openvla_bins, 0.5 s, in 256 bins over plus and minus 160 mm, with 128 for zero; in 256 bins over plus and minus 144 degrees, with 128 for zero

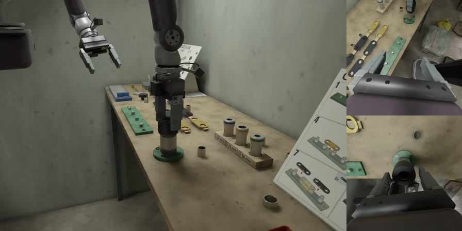R -15 15 706, -1 95 32, 51 28 -82, 75. L -250 -180 930, 49 85 -21, -77 30 -57, 94. Base. Camera 347, 0 -95 -32

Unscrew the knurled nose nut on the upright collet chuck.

128 139 132 128 129 128 203 128 128 128 128 128 128 255 128 128 128
